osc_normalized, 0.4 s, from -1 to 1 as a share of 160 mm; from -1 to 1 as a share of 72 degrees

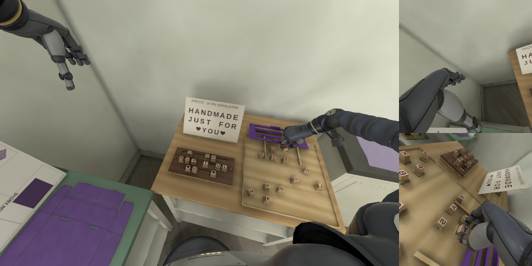R 448 -508 59, 0 -1 -100, 34 94 -1, 4, tips 15 33 124, 16 61 125, 6 44 71, -10 40 64, -21 39 57. L 538 202 474, 0 0 -100, -100 0 0, 96, tips 15 12 123, 21 -106 124, 4 -106 125, -13 -107 122, -28 -104 102. Base. Camera 126 -17 666, 63 -13 -77, -21 -98 0

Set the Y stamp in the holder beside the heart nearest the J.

[-0.035, 0.449, 0.147, -0.003, 0.001, -0.246, 1.00, 0.001, 0.010, 0.001, 0.000, 0.000, 0.000, 0.001, 0.002, -0.022, 0.001, 0.000, -0.025, 0.000, 0.002, -0.016, 0.000, 0.000, 0.000, 0.000, 0.000, 0.000, -1.00, 0.000, 0.000, 0.000, 0.000, 0.000, 0.000, 0.000, 0.000, 0.000, 0.000, 0.000, 0.000, 0.000, 0.000, 0.000, 0.000, 0.000, 0.000]
